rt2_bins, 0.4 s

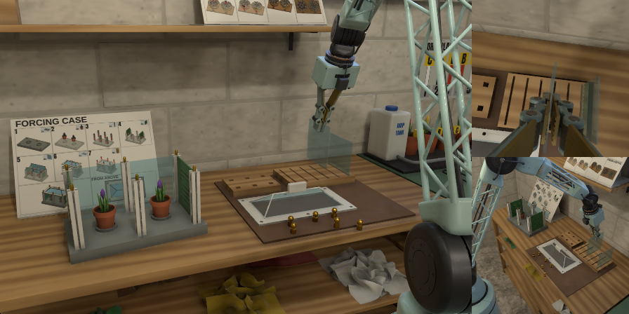R 494 -675 213, 26 -23 -94, -66 -75 0, 2. Camera 74 658 550, 47 -83 -32, -87 -49 1

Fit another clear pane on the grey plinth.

0 152 187 162 128 128 105 255
